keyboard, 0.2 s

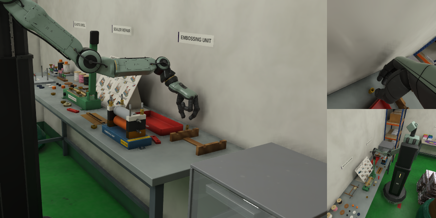R 128 461 1590, 6 100 -3, 90 -6 -43, 22, tips 19 35 149, 31 77 150, 8 76 150, -13 48 80. Base. Camera 534, 1 26 96, 100 -3 0

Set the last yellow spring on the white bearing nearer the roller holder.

> d1 f3 w2
